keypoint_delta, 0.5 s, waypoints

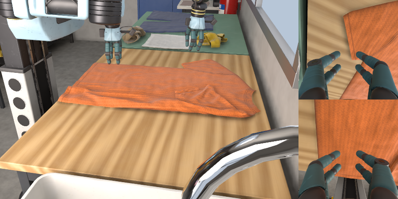R -148 422 1157, -1 100 2, -3 2 -100, 36, tips 19 -26 131, 19 26 131, -19 26 131, -19 -26 131. L 194 413 1288, -9 100 0, 15 2 -99, 36, tips 18 26 131, 19 -26 131, -19 -26 131, -19 26 131. Base. Camera 1335, 0 47 88, 100 1 0

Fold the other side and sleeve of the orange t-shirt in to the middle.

R453527590476499505460497497t500500500i500500500m500500500r500500500 L559531499526501505510502492i500500500m500500500r500500500 B500500500
